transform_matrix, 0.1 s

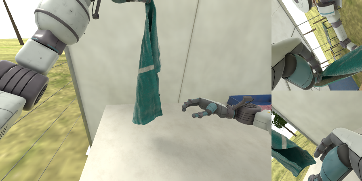R 692 -310 233, -24 95 -18, 97 25 0, 50, tips 21 23 153, 30 93 155, 6 93 155. L 722 -62 701, 8 -98 -17, 100 8 0, 0, tips 22 -53 151, 31 -69 154, 6 -66 152. Base. Head -3 26. Camera 242 -5 576, 90 -5 -44, -5 -100 0
right matrix: -0.048 0.969 -0.242 0.692 0.173 0.247 0.953 -0.310 0.984 0.004 -0.180 0.233; gripper: 0.050; thumb: 0.021 0.023 0.153; index: 0.030 0.093 0.155; middle: 0.006 0.093 0.155
left matrix: -0.010 0.997 0.080 0.722 0.167 0.081 -0.983 -0.062 -0.986 0.004 -0.167 0.701; gripper: 0.000; thumb: 0.022 -0.053 0.151; index: 0.031 -0.069 0.154; middle: 0.006 -0.066 0.152
base: 0.000 0.000 0.000
head: -0.050 0.452

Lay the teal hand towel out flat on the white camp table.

right matrix: -0.043 0.975 -0.217 0.693 0.183 0.221 0.958 -0.293 0.982 0.001 -0.188 0.239; gripper: 0.046; thumb: 0.021 0.026 0.153; index: 0.030 0.091 0.155; middle: 0.006 0.091 0.155
left matrix: -0.009 0.997 0.080 0.722 0.166 0.080 -0.983 -0.061 -0.986 0.004 -0.167 0.702; thumb: 0.024 -0.070 0.144; index: 0.030 -0.054 0.148; middle: 0.006 -0.062 0.150
